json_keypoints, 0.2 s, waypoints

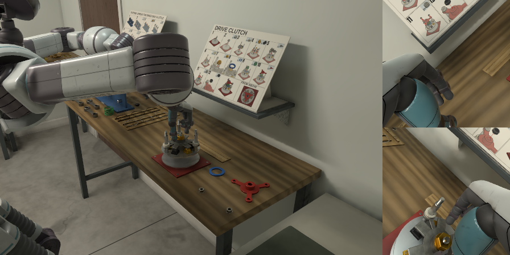R 606 -219 128, 0 -1 -100, 95 30 0, 37, tips 21 18 154, 21 96 155, 9 54 93. L 639 50 206, -2 2 -100, -97 25 3, 29, tips 21 -33 153, 33 -82 155, 9 -82 155. Base. Camera -63 -1185 702, 54 73 -42, 80 -60 0
{"right": {"points": [605.7, -218.7, 248.1, 579.0, -228.1, 128.1, 632.8, -210.9, 128.1], "thumb": [21.3, 18.2, 153.6], "index": [21.3, 96.1, 155.1], "middle": [8.8, 54.2, 92.5]}, "left": {"points": [641.4, 47.2, 325.5, 615.5, 56.2, 206.2, 662.6, 43.9, 205.0], "thumb": [20.8, -33.3, 152.9], "index": [33.3, -82.2, 154.6], "middle": [8.9, -82.5, 154.5]}, "base": [0.0, 0.0, 0.000]}

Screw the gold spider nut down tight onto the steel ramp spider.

{"right": {"points": [604.1, -222.6, 248.3, 583.8, -231.5, 128.3, 624.9, -215.1, 128.3], "thumb": [21.3, 28.3, 153.6], "index": [21.4, 90.5, 155.1], "middle": [8.8, 54.8, 92.2]}, "left": {"points": [641.6, 47.3, 325.4, 615.5, 56.3, 206.1, 662.9, 44.0, 204.8], "thumb": [20.9, -33.9, 152.9], "index": [33.6, -81.5, 154.0], "middle": [8.8, -81.8, 153.9]}}
